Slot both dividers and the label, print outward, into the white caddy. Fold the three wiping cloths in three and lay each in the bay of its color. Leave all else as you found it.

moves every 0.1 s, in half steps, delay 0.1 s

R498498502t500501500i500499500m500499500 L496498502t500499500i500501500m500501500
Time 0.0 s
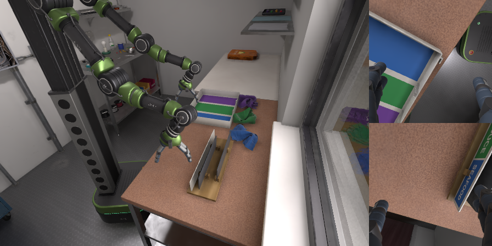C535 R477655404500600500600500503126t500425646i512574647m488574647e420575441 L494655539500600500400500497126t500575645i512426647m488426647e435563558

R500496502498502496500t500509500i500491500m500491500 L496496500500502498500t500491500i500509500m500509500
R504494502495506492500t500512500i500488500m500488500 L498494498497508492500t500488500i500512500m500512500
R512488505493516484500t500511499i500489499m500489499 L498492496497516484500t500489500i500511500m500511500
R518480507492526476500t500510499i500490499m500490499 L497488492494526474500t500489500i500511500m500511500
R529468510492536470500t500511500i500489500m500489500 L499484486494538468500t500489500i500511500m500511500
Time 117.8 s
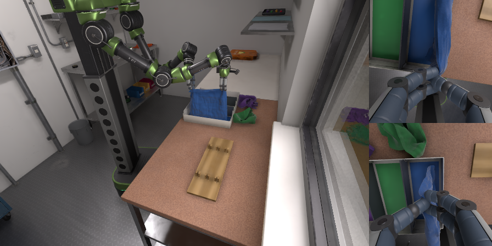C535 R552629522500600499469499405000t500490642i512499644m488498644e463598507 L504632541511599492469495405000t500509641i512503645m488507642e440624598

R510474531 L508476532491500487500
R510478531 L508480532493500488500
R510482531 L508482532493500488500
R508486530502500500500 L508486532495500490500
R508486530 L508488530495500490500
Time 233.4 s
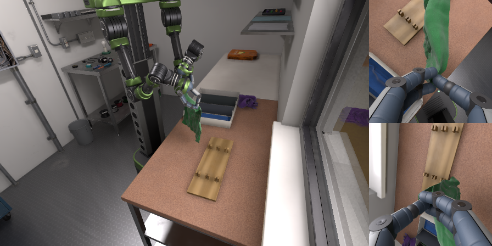C535 R507618456546587484412547506000t500490641i512493642m488497645e420626520 L497618505503591459404491473000t500512641i512501645m488502641e488625593

R595444576492512474500 L544442557486476501500
R597452580492512474500 L546450555488474499500
R597458580492512476500 L548460555490474501500t500477487i500523486m500513493
R589468576493512478500 L545470551490476499500
R579476569493510480500 L539478544490480499500
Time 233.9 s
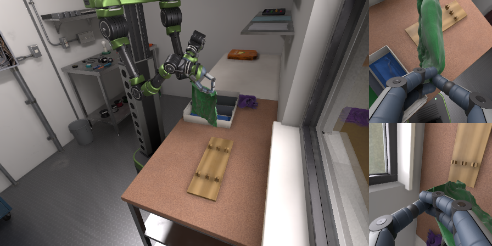C535 R526608470558578476422561511000t500490641i512493642m488497645e425626527 L506607516511587452410488458000t500512642i512501645m488502641e490626599

R559486552495508484500 L528486534492484499500
R538492538 L518490523494490498500
R519494519498502494500 L509494511498494498500
R506496508m500479486
hold
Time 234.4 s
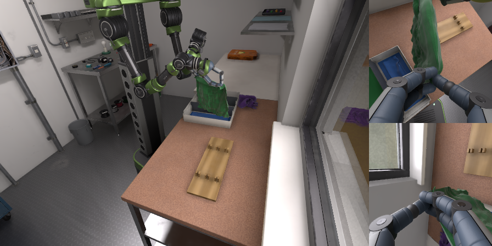C535 R539604481564571470429569513000t500490641i512493642m488497645e428626531 L513604522517584449415486449000t500512642i512502646m488502641e490628604

hold
hold
hold
hold
R498500500 L496500502
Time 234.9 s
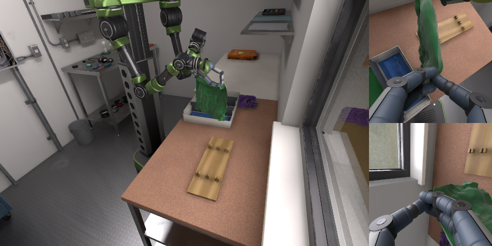C535 R539604481564571470429569512000t500490641i512493642m488497645e428626532 L513604522517584449415487449000t500512642i512502646m488502641e490628604

hold
hold
hold
R498498500
hold
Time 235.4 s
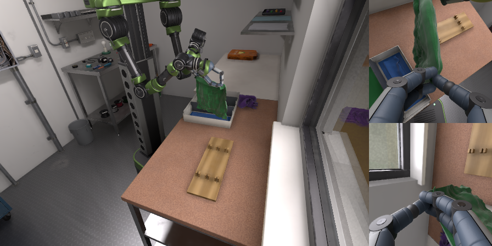C535 R539604480564571470429569512000t500490641i512493642m488497645e428626532 L513604522517584449415487449000t500512642i512502646m488502641e490628604

hold
hold
hold
hold
hold
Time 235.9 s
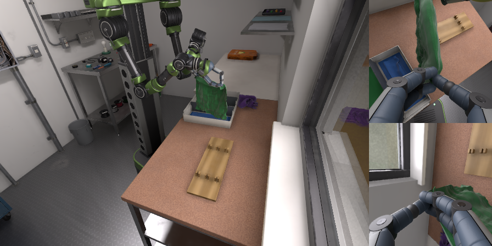C535 R539604480564571470429569512000t500490641i512493642m488497645e428626532 L513604522517584449415487449000t500512642i512502646m488502641e490628604

hold
hold
hold
hold
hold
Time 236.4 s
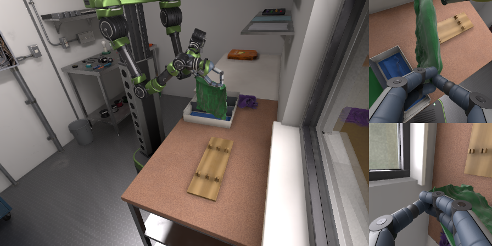C535 R539604480564571470429569512000t500490641i512493642m488497645e428626532 L513604522517584449415487449000t500512642i512502646m488502641e490628604

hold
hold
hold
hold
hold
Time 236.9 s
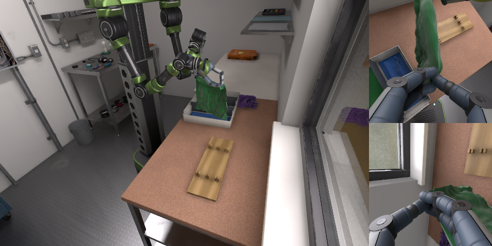C535 R539604480564571470429569512000t500490641i512493642m488497645e428626532 L513604522517584449415487449000t500512642i512502646m488502641e490628604

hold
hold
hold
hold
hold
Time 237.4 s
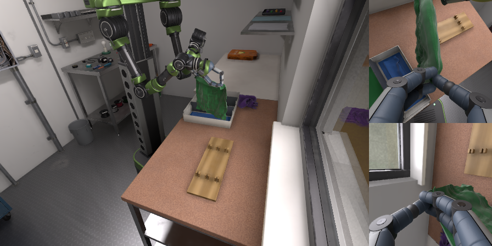C535 R539604480564571470429569512000t500490641i512493642m488497645e428626532 L513604522517584449415487449000t500512642i512502646m488502641e490628604

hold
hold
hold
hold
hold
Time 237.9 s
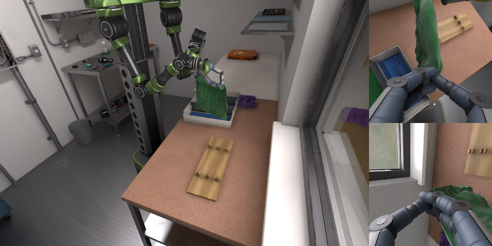C535 R539604480564571470429569512000t500490641i512493642m488497645e428626532 L513604522517584449415487449000t500512642i512502646m488502641e490628604

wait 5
B500500501
B499499508
B497496520
B494493535
B492491548
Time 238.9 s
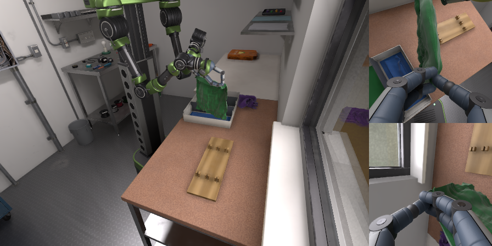C535 R542604483565571471429569511000t500490641i512493642m488497645e429626532 L514604524519584450416486447000t500512642i512502646m488502641e489628605

B490489559
Lt500477487 B489487568
B488486574
B488485578
B488485578
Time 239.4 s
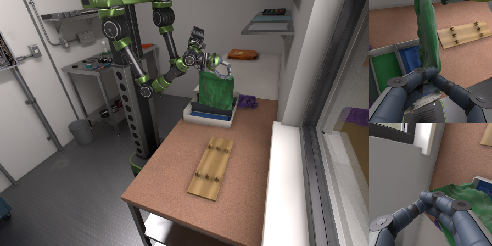C535 R556604510569571486428569495000t500490641i512493642m488497645e435626533 L520604545529584455430486430000t500511642i512502646m488502641e478628618

B489485576
Lt500477487 B490486571
B490488564
B491490554
L498498500 B493492542
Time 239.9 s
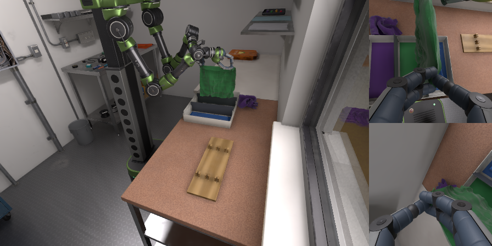C535 R566604546571571504432569477000t500490641i512493642m488497645e443626537 L522604570540584464450486414000t500511642i512502646m488502641e463628630

B496495529
Lt500477487 B498498515
hold
hold
hold
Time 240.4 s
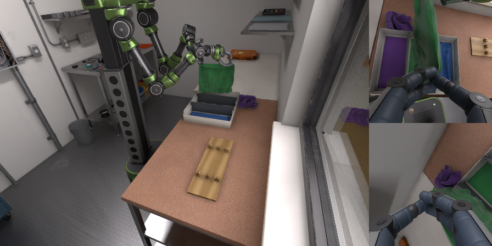C535 R567604559570571511434569470000t500490641i512493642m488497645e446626539 L521604579543584468459486410000t500511642i512501646m488502641e457628633

hold
hold
hold
hold
hold
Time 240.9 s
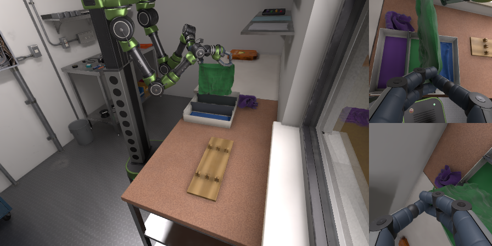C535 R567604559570571511434569471000t500490641i512493642m488497645e446626539 L521604579543584468458487410000t500511642i512501646m488502641e457628633

hold
hold
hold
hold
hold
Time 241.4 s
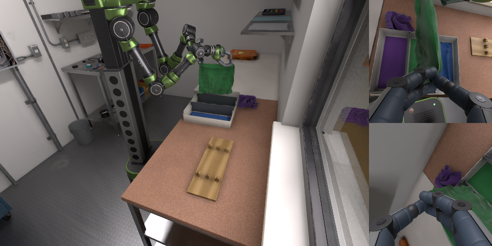C535 R567604559570571511434569471000t500490641i512493642m488497645e446626539 L521604579543584468458487410000t500511642i512501646m488502641e457628633

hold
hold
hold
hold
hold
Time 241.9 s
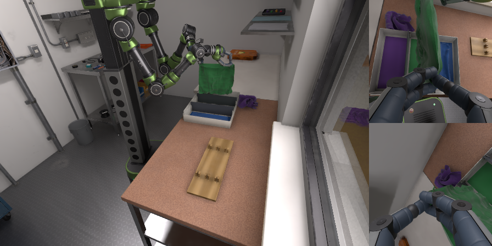C535 R567604559570571511434569471000t500490641i512493642m488497645e446626539 L521604579543584468458487410000t500511642i512501646m488502641e457628633

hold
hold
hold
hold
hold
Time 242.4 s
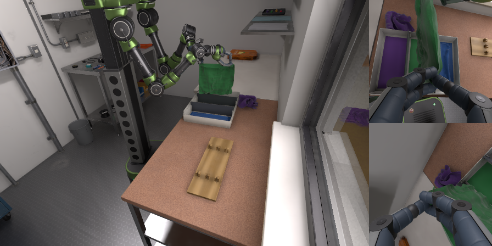C535 R567604559570571511434569471000t500490641i512493642m488497645e446626539 L521604579543584468458487410000t500511642i512501646m488502641e457628633

R498506502 L501506508
R498516506500500502500 L503516516502498500500
R497532512500498504500 L506530530506496502500
R497542518500498506500 L509542540508496501500
R499550522500496506500 L509548544508496503500
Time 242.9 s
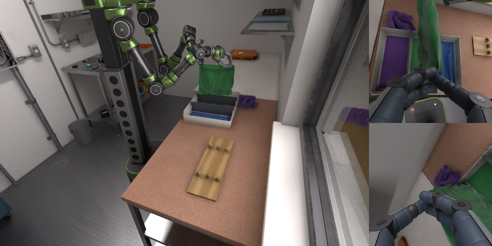C535 R567607560569571511434569470000t500490641i512493642m488497645e445627539 L522606581543585469459487410000t500511642i512501646m488502641e455628634

R502552524 L509552542508496503500
R504552526502498502500 L510550535508496503500
R506550526502498502500 L508550530508498503500
R505540520 L508540524506500504500
R505528516 L503530516504500504500
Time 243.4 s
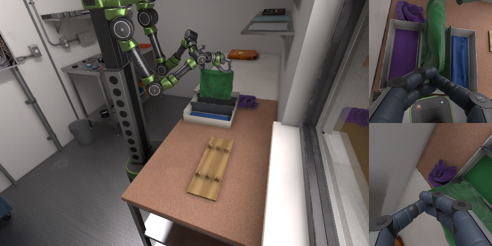C535 R568618565567573513432567470000t500490641i512493642m488497645e442627539 L525617590541588475462492408000t500511642i512501646m488502641e449630638

R503516508502500500500 L503516510
hold
hold
hold
hold
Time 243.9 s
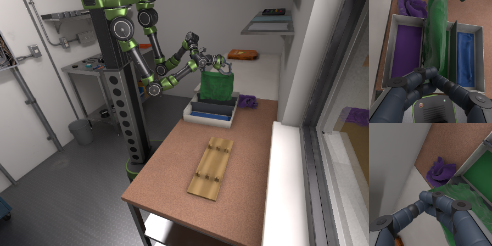C535 R569622567566573514432567470000t500490641i512493642m488497645e442628540 L526622592540589477462493408000t500511642i512502646m488502641e448630639

hold
hold
hold
hold
hold
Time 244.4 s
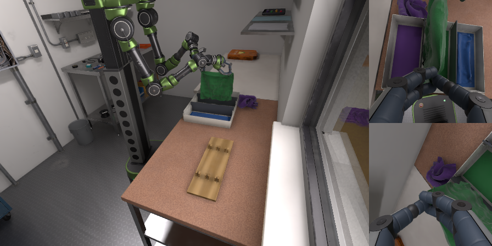C535 R569622567566573514432567470000t500490641i512493642m488497645e442628540 L526622592540589477462493408000t500511642i512502646m488502641e448630639

hold
R498508504 L498506502502500500500
R499516508 L500516506504500502500
R501530508500500504500 L500530506506500506500
R498536504498500506500 L500538504506500508500
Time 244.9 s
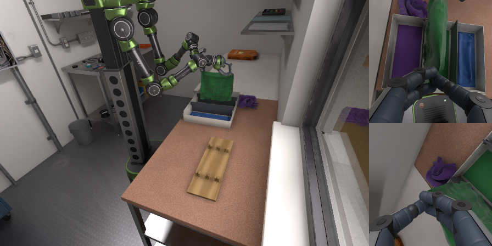C535 R569623567566573514432567470000t500490641i512493642m488497645e441628540 L526623592540589478462494408000t500511642i512502646m488502641e447630639

R495540492497500514500 L495540490507500512500
R491536479493500520500 L488538477505500512500
R486530465492500527500 L484532463505500514500
R483526459490500531500 L481528457503500516500
R483522455490502535500 L483522455505500516500
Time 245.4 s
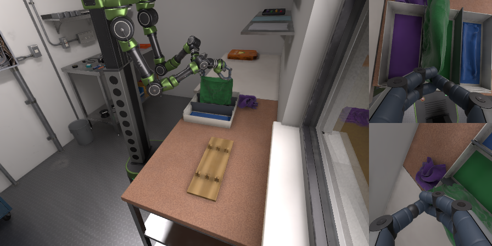C535 R568632565558581511425558468000t500490641i512493642m488497645e442627539 L525631590532593481462495408000t500511642i512502646m488502641e447630639

R483518453488502539500t500523487 L481520453505500516500
R483514451489502543500 L481516451505500516500
R483512451491500547500 L481516451507502516500
R485516455491500549500 L481518453507502516500
R487522459493500549500 L483524455509500517500
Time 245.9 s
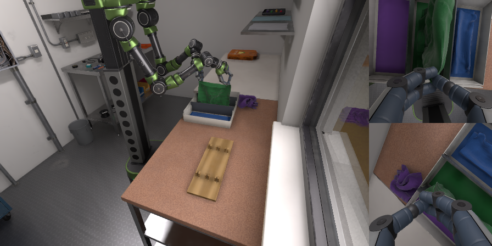C535 R564636555532595504412532466000t500490642i512493642m488497645e452624538 L521636579521597485463494407000t500511642i512502646m488502641e450630635

R490532469493500543500 L486534465511500519500
R493538478496500534500 L492540476515500519500
R495538488497500522500 L495538488513500517500
R496530494499500514500 L496532494511500513500
R496518498 L496518496506500508500
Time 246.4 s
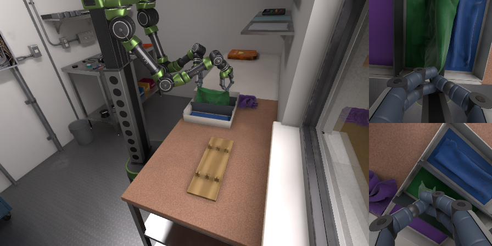C535 R562644548503600500406503465000t500490641i512493642m488497645e462619537 L518643573508600495463498407000t500511642i512502646m488503641e454628631

hold
L498500500
hold
hold
hold
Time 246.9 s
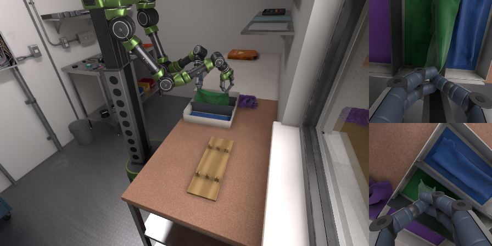C535 R561646548500600500406500465000t500490641i512493642m488497645e463618537 L518646572504600497463499407000t500511642i512502646m488503641e455628630

hold
R500498500 L500500502
hold
hold
R498498502 L498498500
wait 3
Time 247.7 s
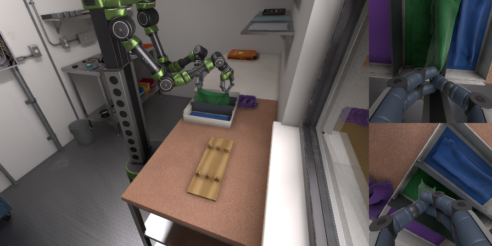C535 R562646548500600500406500465000t500490641i512493642m488497645e463618537 L518646572504600497463499407000t500511642i512502646m488503641e455628630

R496506506502500496500 L496506504502500500500
R495512512505500492500 L493512508504500500500
R496524524509500485500 L493522516508500499500
R500528532511500481500 L498528524510500497500
R507534540511502481500 L504532530510500497500
R511532541511502481500 L508534532508500495500
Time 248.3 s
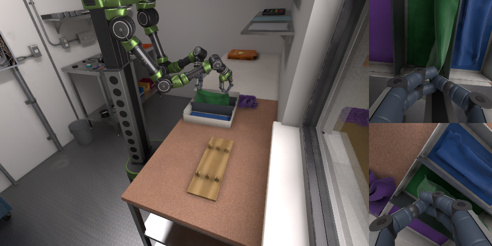C535 R561650551507600504407508465000t500490641i512493642m488497645e458621537 L518649575505600501463503407000t500511642i512502646m488503641e454628631

R513534541511502481500 L512534533510500495500
R513536541513500483500 L512536533510500497500
R513538543513500489500 L512536535514498497500
R517538545516500493500 L512538535516498499500
R517540547516498499500 L512540535520498497500
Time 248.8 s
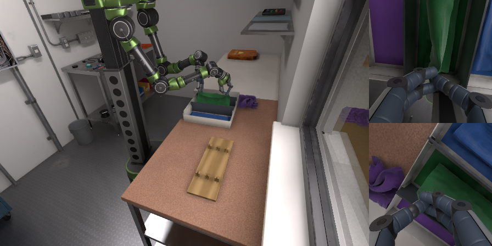C535 R565657560519597513408523467000t500490641i512493642m488497645e453623539 L520657582507599508464510407000t500511642i512502646m488503641e452629633

R519542547516498503500 L512542535520500497500
R517542545515496509500 L510542531522500495500
R515542539513496515500 L508544528520500495500
R510544523511496513500 L503546512516500495500
R502544506505498510500 L496546498508500497500
